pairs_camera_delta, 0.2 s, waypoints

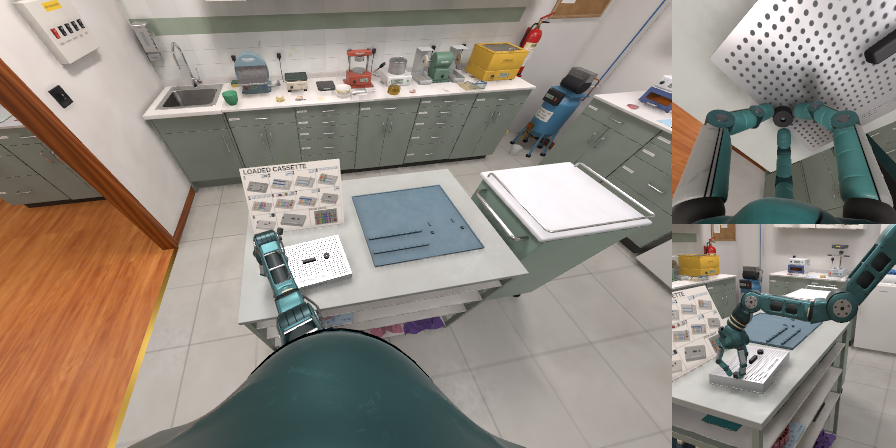R -238 169 869, 4 67 74, 61 57 -55, 30, tips 0 -23 152, 20 11 152, -21 12 152. Base. Camera 840, 0 -63 -78

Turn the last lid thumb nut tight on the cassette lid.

position x=+1 y=-8 z=-8 rotation rx=+0.0 ry=-0.2 rz=-0.3 grip=-1 thumb thumb_x=+0 thumb_y=+0 thumb_z=+0 index index_x=-1 index_y=+0 index_z=+0 middle middle_x=+0 middle_y=+0 middle_z=+0 | base forward=+0 left=+0 turn_left=+0.0
